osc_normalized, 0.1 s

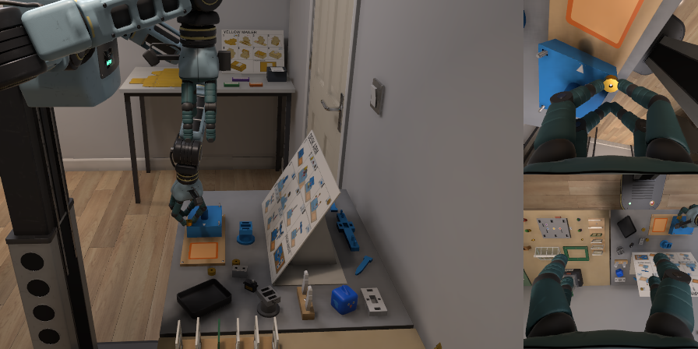R 343 -337 1291, 0 0 -100, 0 100 0, 112, tips 19 -66 131, 19 66 131, -19 66 131, -19 -66 131. L 269 57 866, -8 16 -98, -90 -43 0, 13, tips 20 15 130, 19 -15 130, -19 -5 130, -19 5 130. Base. Camera 388 -1146 1572, 7 90 -43, 100 -7 2

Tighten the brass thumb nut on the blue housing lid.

[0.000, 0.000, 0.000, 0.000, 0.000, 0.000, -1.00, 0.000, 0.000, 0.000, 0.000, 0.000, 0.000, 0.000, 0.000, 0.000, 0.000, 0.000, 0.000, 0.002, 0.001, 0.003, 0.000, 0.000, -0.018, 1.00, 0.000, 0.000, 0.000, 0.000, 0.000, 0.000, 0.000, 0.000, 0.000, 0.000, 0.000, 0.000, 0.000, 0.000, 0.000]
